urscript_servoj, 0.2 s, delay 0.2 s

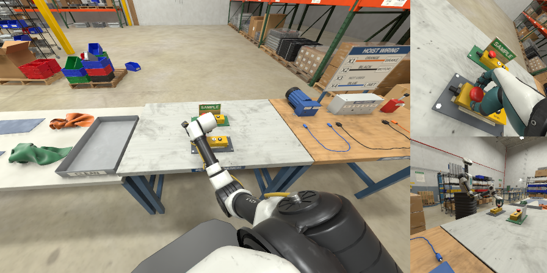R joints 25 6 92 -10 -83 26, 554 -315 77, 0 1 -100, 88 -47 0, 34, tips 15 21 124, 24 70 125, 6 70 125, -10 42 56, -22 42 51. Torso joints 423. Base. Head -30 45. Camera 64 -44 648, 61 -35 -71, -50 -87 0
servoj([0.4370, 0.1097, 1.6012, -0.1705, -1.4491, 0.4453])
rq_move(165)
set_thumb([0.015, 0.021, 0.124])
set_index([0.024, 0.070, 0.125])
set_middle([0.006, 0.070, 0.125])
set_ring([-0.010, 0.042, 0.056])
set_little([-0.022, 0.042, 0.051])
set_torso([0.423])
set_base([0.000, 0.000, 0.0000])
set_head([-0.5237, 0.7857])

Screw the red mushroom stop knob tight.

servoj([0.6278, -0.0412, 1.2191, -0.6766, -1.6927, 1.2786])
rq_move(205)
set_thumb([0.016, 0.030, 0.123])
set_index([0.023, 0.065, 0.125])
set_middle([0.006, 0.064, 0.123])
set_base([0.000, 0.000, -0.0001])
set_head([-0.5212, 0.7863])
